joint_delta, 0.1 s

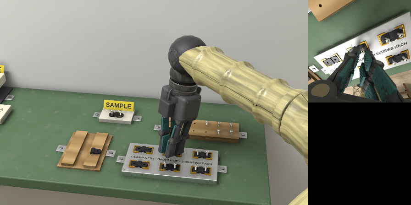R joints 99 27 79 82 -71 -87 -100, 819 -38 846, -16 8 -98, -45 -89 0, 12. Torso joints 497. Camera -6 -358 1533, 77 34 -54, 41 -91 0

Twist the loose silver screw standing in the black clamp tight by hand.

R507504490506509528619500
